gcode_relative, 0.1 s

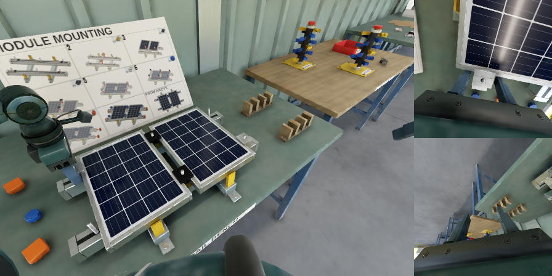R 439 -351 261, 51 0 -86, -2 100 -1, 60. L 366 405 96, 0 1 -100, -71 -71 0, 54. Base. Head 8 43. Camera 112 12 506, 72 11 -68, 15 -99 0

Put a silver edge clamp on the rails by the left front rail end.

T2 G91 G1 X-6.3 Y10.5 Z11.4 A0.0 B0.0 C-0.5 S56.8
